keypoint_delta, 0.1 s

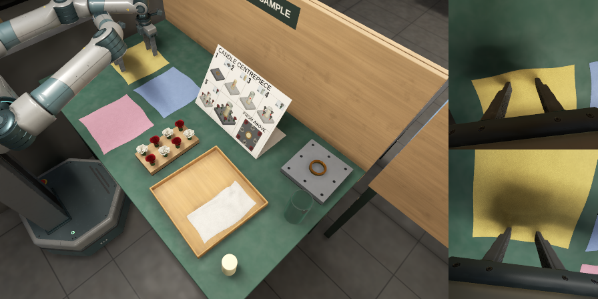R -534 1054 1192, 0 100 0, 65 0 -76, 56. L -386 1056 1319, 0 100 -1, 65 -1 -76, 56. Base. Camera 1078, 1 84 54, 100 -1 0

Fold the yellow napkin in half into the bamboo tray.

R501507502502500500502499499 L502507502499500500499500500 B500500500
